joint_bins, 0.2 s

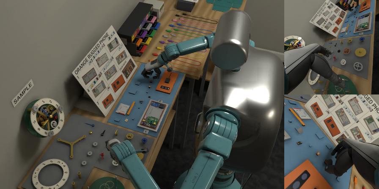R joints 30 58 -43 110 38 -54 35, 483 -299 33, 0 1 -100, 98 19 0, 8, tips 17 30 107, 17 64 108, 6 43 74. L joints 22 73 -20 123 76 -59 -3, 422 302 149, 0 0 -100, -77 64 0, 96, tips 15 12 123, 21 -106 124, 4 -106 125. Torso joints 318. Base. Camera 88 891 1253, 24 -64 -73, -94 -34 -1

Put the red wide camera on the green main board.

128 127 130 127 123 124 135 22 128 128 128 128 128 128 128 128 128 128 128 128 128 128 128 128 255 128 128 128 128 128 128 128 128 128 128 128 128 128
